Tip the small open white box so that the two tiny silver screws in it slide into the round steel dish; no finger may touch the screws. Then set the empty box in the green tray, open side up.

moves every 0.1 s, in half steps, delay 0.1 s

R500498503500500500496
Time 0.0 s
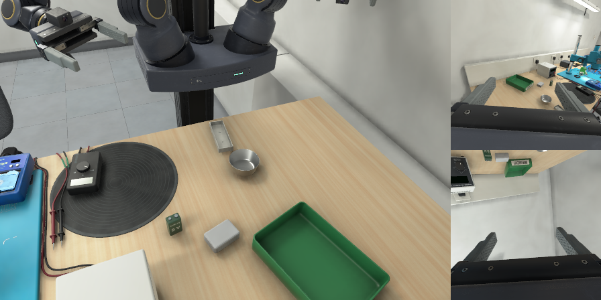C544 R443568384584507446554492584110e411500458 L570555433472507404404503529110e553496533

R513504503499498502500 L500500503
R533512504496494505491 L500498503
R552520509487492513500
R563524515477492525496
R568530521466490539500
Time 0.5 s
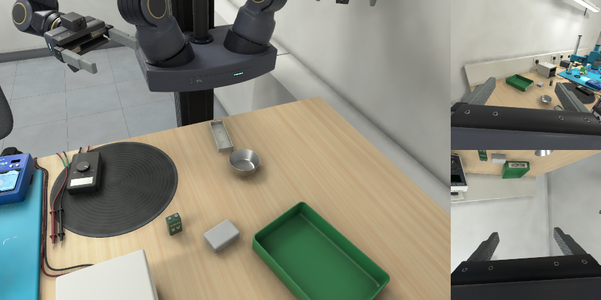C544 R451571385586509449551501586097e411500457 L570555433472507404404503529110e553496533

R570534528458486548495
R568536534454480553500
R565536537453476557496
R561536539453474557500
R557536541456472557496
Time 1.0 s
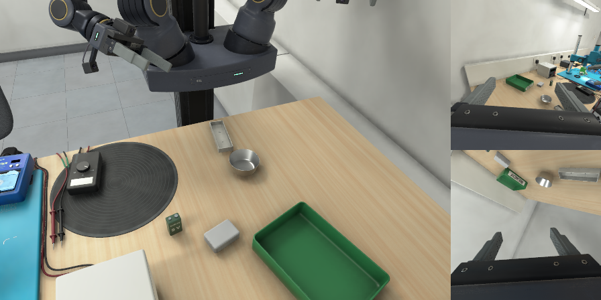C544 R469580393584530455524554581088e414498461 L570555433472507404404503528110e553496533

R553536543459470557500
R548538542462468557495
R544538541462466557500
R544540541462466559496
R537538537463468558500
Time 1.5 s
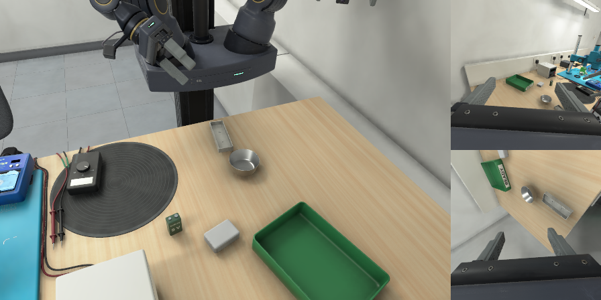C544 R482591403573557463467578554075e416496468 L570555433472507404404503528110e553496533

R532538534465468559495
R529538531466468558500
R527536527465468559496
R524540527464468561500
R520540526466468560500
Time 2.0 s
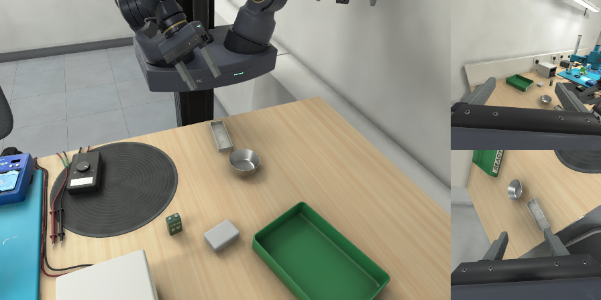C544 R491601412548577458419557512066e416497463 L570555433472507404404503528110e553496533

R519540521469468557500e551528374
R517540517471472554500
R511538512476476545500
R507534508481480539500
R503532503486488527500
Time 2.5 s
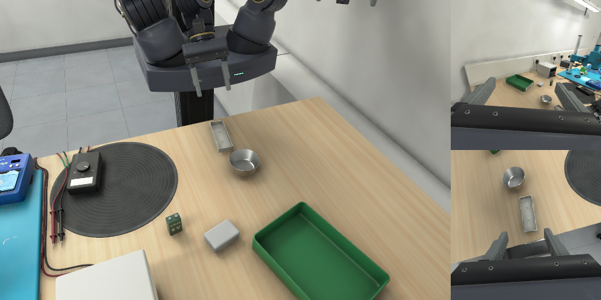C544 R496611416522582447403512479066e431504433 L570555433472507404404503528110e553496533

R503530500490494515500
R500522500495498506500
hold
hold
R499498502500502500500
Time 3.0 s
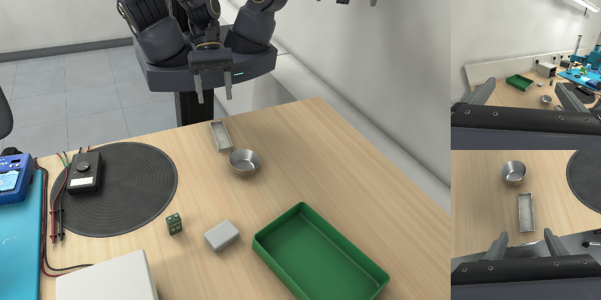C544 R496617416516581443403500474066e444510424 L570555433472507404404503528110e553496533

hold
R498502499
R500516490
R502530481
R503540474
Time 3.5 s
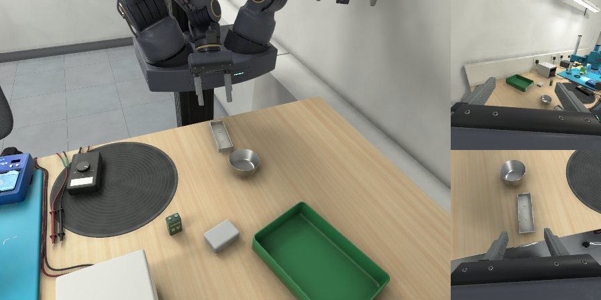C544 R497619415515581443403500475066e445511422 L570555433472507404404503529110e553496533

R504542470
R506540471
R505538475500500500482e511538465
R504526483e506530474
R502518488
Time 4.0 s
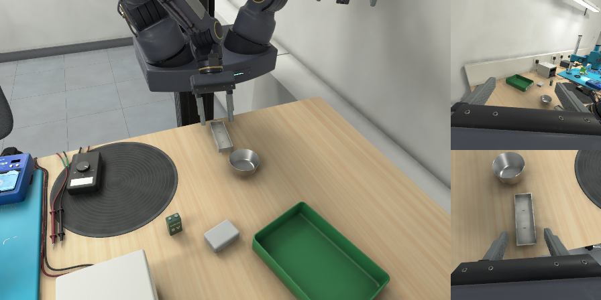C544 R498630407515581443403500475066e450520413 L570555433472507404404503529110e553496533

hold
hold
R499498502500500500475
hold
hold
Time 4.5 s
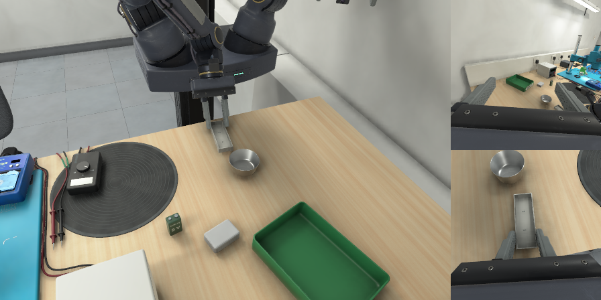C544 R498631406515581443403500475037e450523411 L570555433472507404404503529110e553496533

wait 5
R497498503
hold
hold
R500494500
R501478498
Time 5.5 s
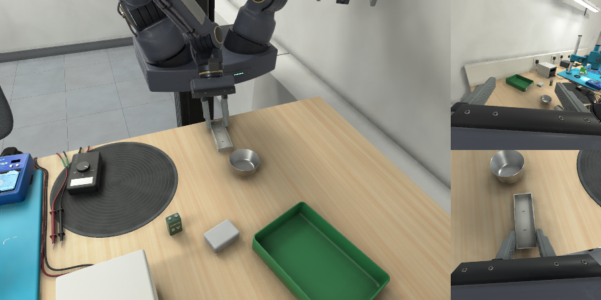C544 R498631407515581443403500475037e450523411 L570555433472507404404503529110e553496533

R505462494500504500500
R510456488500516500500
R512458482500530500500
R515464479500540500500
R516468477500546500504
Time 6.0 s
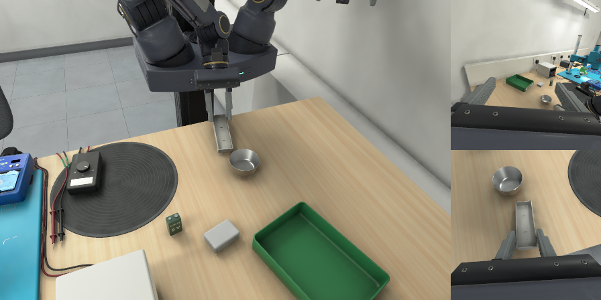C544 R500624404510581442402500482038e449516417 L570555433472507404404503529110e553496533

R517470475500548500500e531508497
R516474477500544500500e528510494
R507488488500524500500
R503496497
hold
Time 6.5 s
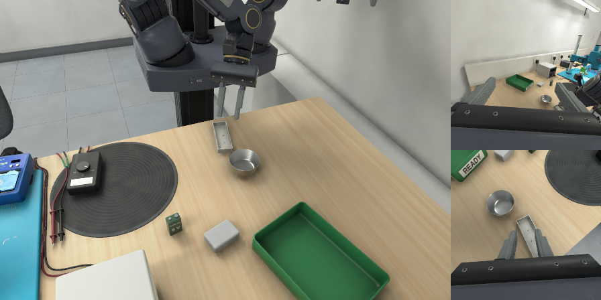C544 R504616398487581443402500522032e455517417 L570555433472507404404503529110e553496533

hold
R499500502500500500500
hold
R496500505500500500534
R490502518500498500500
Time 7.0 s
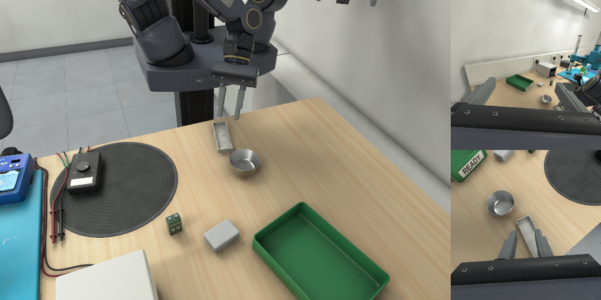C544 R504616398487581443402500522032e455517417 L570555433472507404404503529110e553496533

R485508531500492500500
R482512542500484500500
R482516542498474499500
R484520536498470499500
R487524526500468500500
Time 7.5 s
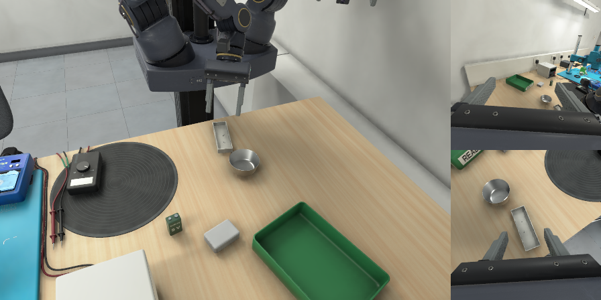C544 R501619406494581442401500511066e455516418 L570555433472507404404503529110e553496533

R493526515500466500500
R496528505500470500500
R498532493500482500500
R499536486500492500482
R500530484e506530474
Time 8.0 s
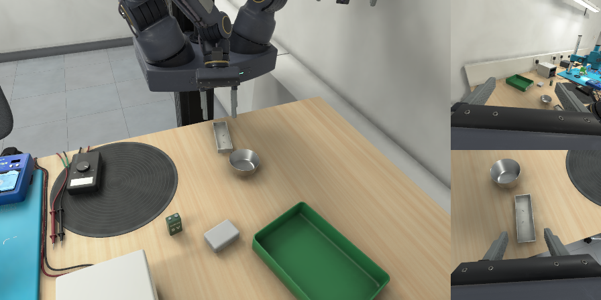C544 R500627409509581442401500485066e454518415 L570555433472507404404503529110e553496533

R502518488
R499506494
hold
R499500502
hold
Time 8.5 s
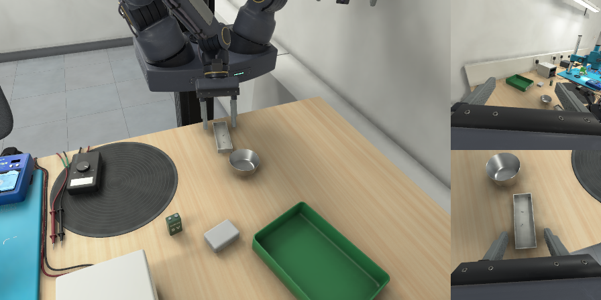C544 R500631406509581442401500484066e455523411 L570555433472507404404503529110e553496533

R499498502500500500468
hold
hold
hold
hold
R503480497
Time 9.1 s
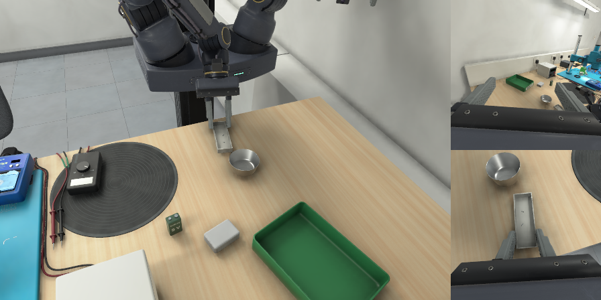C544 R500631406509581442401500484037e455523411 L570555433472507404404503529110e553496533

R505460494500504500500
R509454486500516500500
R511458483500530500500
R512464479500540500500
R513468477498546499500
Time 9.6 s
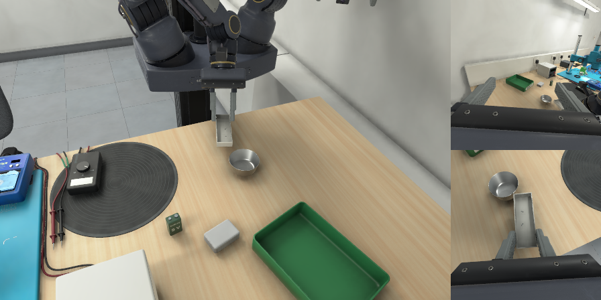C544 R502622403500581441400500499037e453517416 L570555433472507404404503529110e553496533

R516472474500548500500
R519472474500548500500e528514494
R521474471503548500500
R524474470505548497500
R527478470512546492500
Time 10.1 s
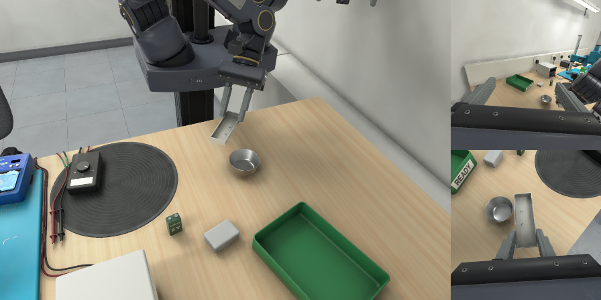C544 R507615395476582448409500542037e459519416 L570555433472507404404503528110e553496533

R528480471517544488500
R527482473521542484500
R530484473521540481500
R530486473518540478500
R533486472516540477500
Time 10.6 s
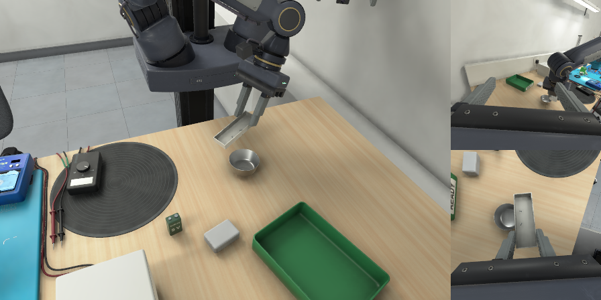C544 R515610388471592474432500574037e461523413 L570555433472507404404503528110e552496533

R533486472516540477500
R533486472515540476500
R533488472511540473500
R531490474509540474500
R527492476507536475500
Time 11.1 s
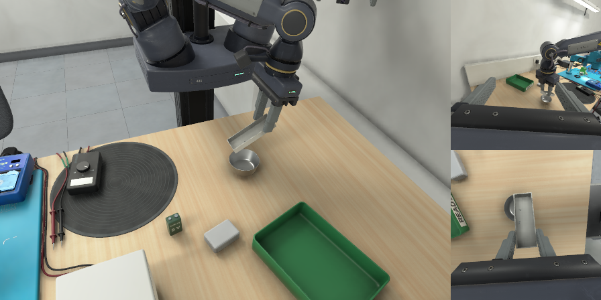C544 R524607380487599495464500593037e460529408 L570555433472507404404503529110e552496533

R526494477506532477500
R524496480505528478500
R521498484503522484500
R517500485502514488500
R513502487501508493500
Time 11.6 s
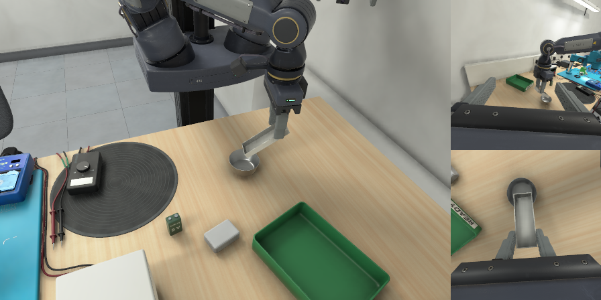C544 R531606375504600501489500599037e458532406 L570555433472507404404503529110e552496533

hold
R501498498498502499500
hold
hold
R494496501502500491500
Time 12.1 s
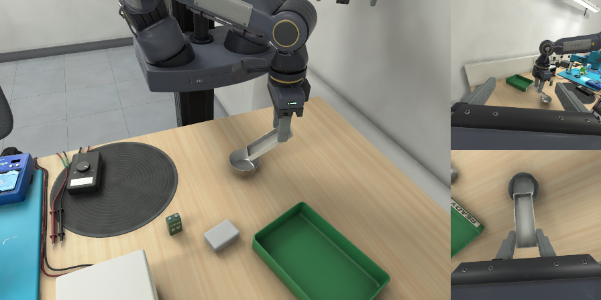C544 R532607373507600500492500600037e458533405 L570555433472507404404503529110e552496533

R490492500501502483500
R483490496501508473500
R481488495501514467500
R478488492502520463500
R476488491499524460500
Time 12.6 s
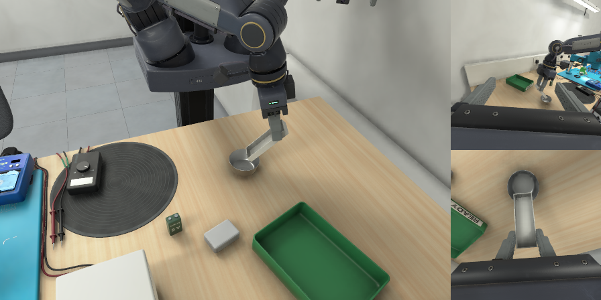C544 R529605372527596500499500600037e446531405 L570555433472507404404503529110e552496533

R472490493497528459500
R471492494496528458500
R471494497494526459500
R470496499492526460500
R472500503489526463500
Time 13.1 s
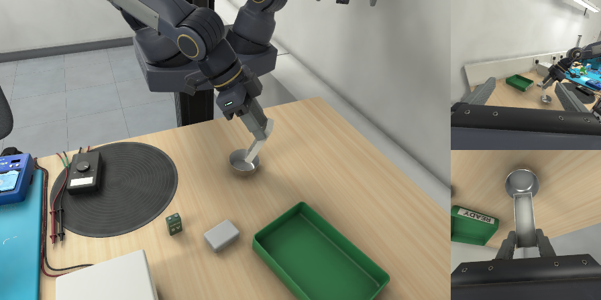C544 R522603370558580486524500597037e424527410 L570555433472507404404503529110e552496533

R472502506486526463500
R474502507487524466500
R477502510487520469500
R481502510487520471500
R481500510486520473500e525480507
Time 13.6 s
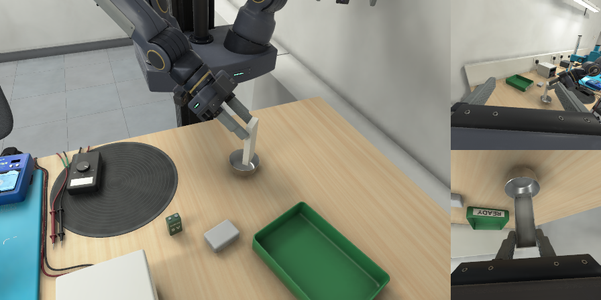C544 R516604372573559466542500591037e417521417 L570555433472507404404503529110e553496533

R481500510485518475500e517496495
R481504510485516477500
R484506510485514477500
R484506513483512476500
R483508512482506475500
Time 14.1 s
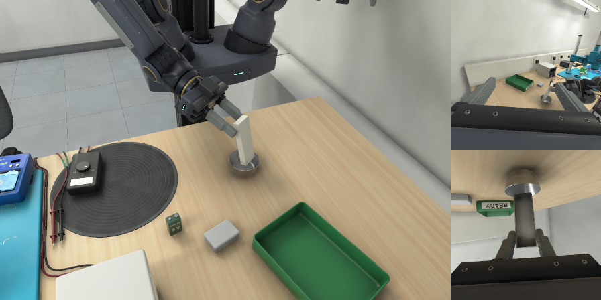C544 R511605375577534446557500582037e421521416 L570555433472507404404503529110e553496533

R483508515482502475500
R483508515482500475500
R483508515483500473500
R486508511483500476500
R488508511485500477500
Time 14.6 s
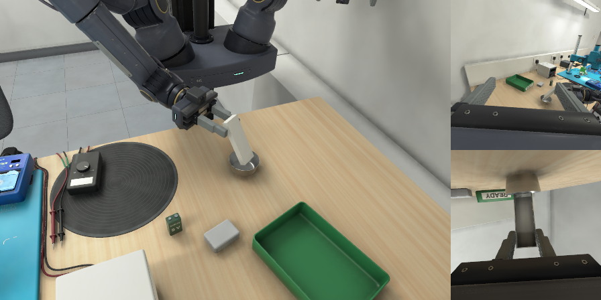C544 R506608378581507442558500581037e417537406 L570555433472507404404503529110e553496533

R490506510488500483500
R492506507492500488500
hold
R499500502498500499500
hold
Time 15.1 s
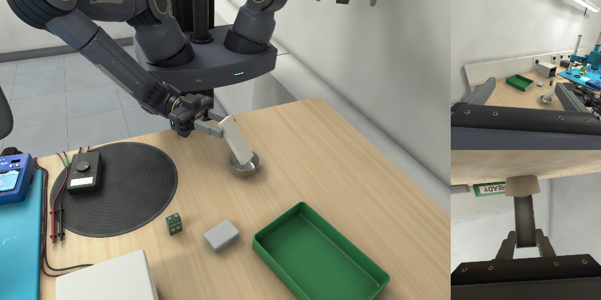C544 R505609379581493442558500581037e414549401 L570555433472507404404503529110e553496533

hold
hold
hold
hold
hold
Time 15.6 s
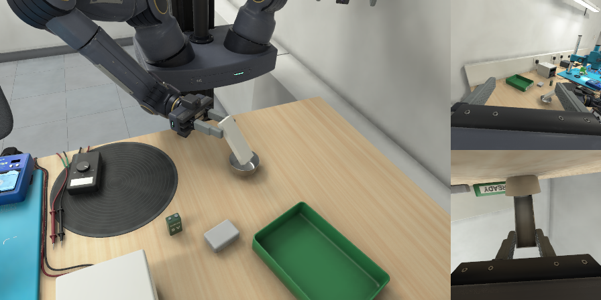C544 R505609379581493442559500581037e414549401 L570555433472507404404503529110e553496533

hold
hold
hold
R504480495493498499500
R509462489484496500500
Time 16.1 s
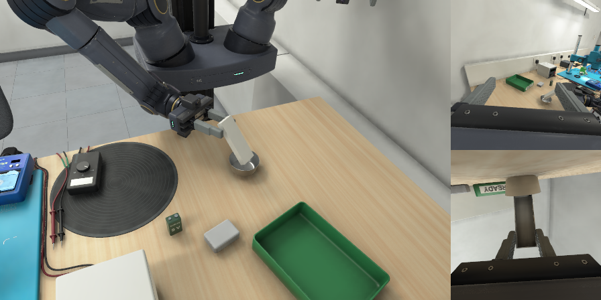C544 R505609379581493442558500581037e414549401 L570555433472507404404503529110e553496533

R516456480474490507500
R523458472462484515500
R529466467451478525500
R532472464445474533500
R532480461444474537500
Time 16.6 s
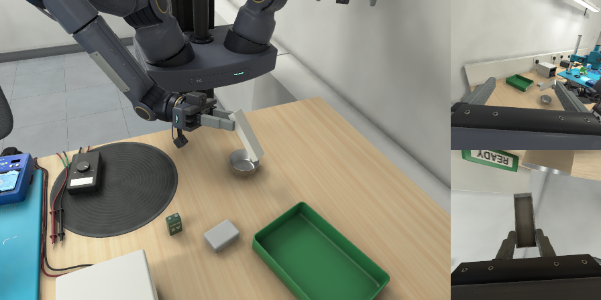C544 R511599372590488457544534583037e417541404 L570555433472507404404503529110e553496533

R534486455444474540500
R536494452445474543500
R536498449445476543500
R536502447443478544500
R533506447446480544500
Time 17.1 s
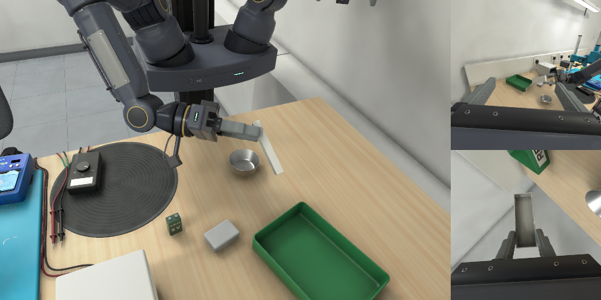C544 R519597360598505480509578562037e427532405 L570555433472507404404503528110e553496533

R534510445447480547500
R533512444448480548500
R531514443447480550500
R528516443448482548500
R527520445448482551500
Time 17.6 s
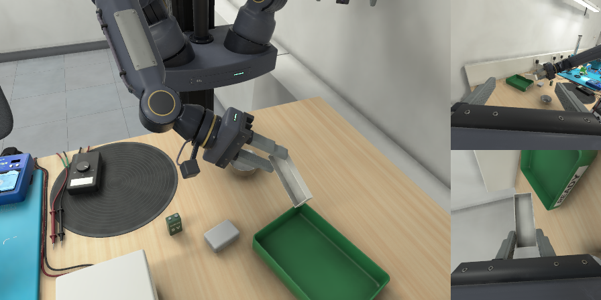C544 R528600345591539488463592516037e443529406 L570555433472507404404503528110e553496533

R526522446448482551500
R523522449450482552500
R519522451450482552500
R517522454453482552500
R514522457453482552500
